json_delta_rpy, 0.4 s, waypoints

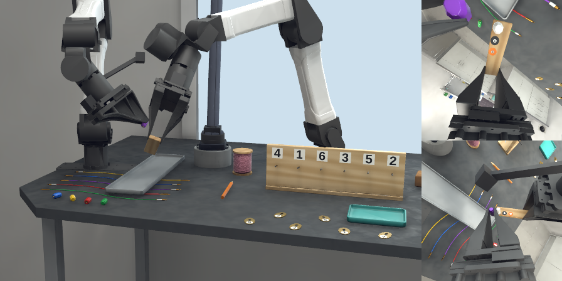R 230 -138 160, -1 61 -79, 69 57 44, 10. L 323 -92 140, 59 -25 -77, -8 93 -37, 25. Camera 1566 139 398, -97 -9 -21, -9 100 0

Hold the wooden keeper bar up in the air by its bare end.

{"right": {"position": {"x": 4.4, "y": 2.8, "z": -0.4}, "rotation": {"roll": 0.9, "pitch": 0.8, "yaw": -2.1}, "grip": 0.09}, "left": {"rotation": {"roll": -0.1, "pitch": -0.1, "yaw": 0.2}, "grip": 0.20}}
